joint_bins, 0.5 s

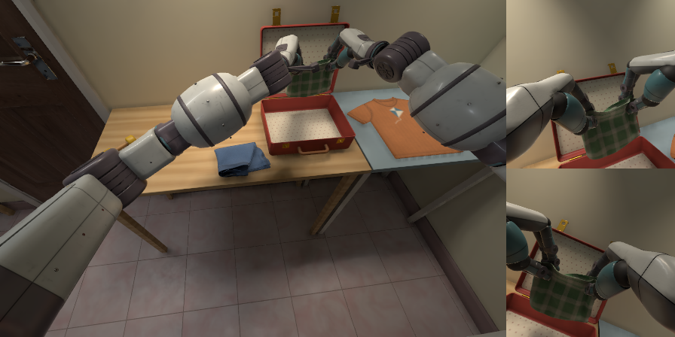R joints 68 56 -36 102 36 -39 42, 882 -337 240, 53 21 -82, 84 1 54, 0, tips 20 47 154, 31 65 156, 5 64 154. L joints 85 12 -63 91 3 -52 80, 879 -230 236, 46 -50 -73, -84 0 -54, 0, tips 23 -44 153, 30 -64 155, 4 -59 154. Torso joints 435. Base. Head -6 54. Camera 210 -8 599, 59 -6 -81, -10 -99 0

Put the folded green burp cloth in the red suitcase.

128 126 121 107 140 146 113 0 128 128 128 128 128 128 128 128 128 124 115 126 102 120 143 131 0 128 128 128 128 128 128 128 128 128 128 128 128 128 128 128
